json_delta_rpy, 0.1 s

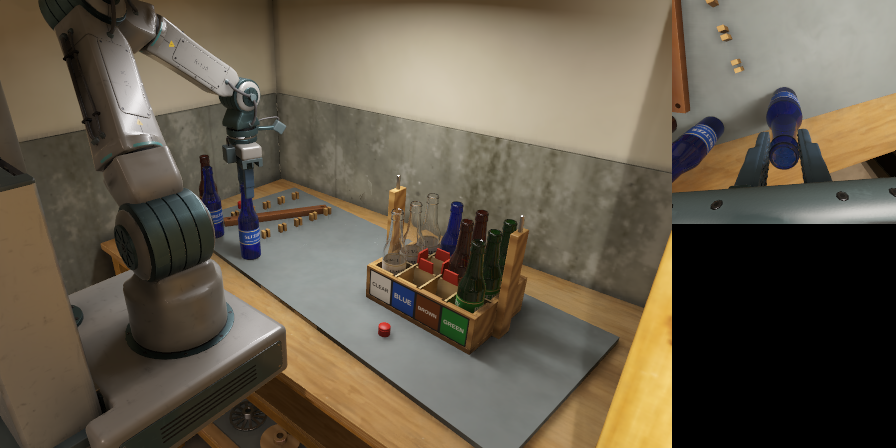R 413 266 1041, 0 1 -100, -33 -94 -1, 26. Base. Camera -243 -594 1477, 67 59 -44, 66 -75 0

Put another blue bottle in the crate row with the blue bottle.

{"arm": {"position": {"x": -0.1, "y": -0.8, "z": 14.0}, "grip": 0.15}}
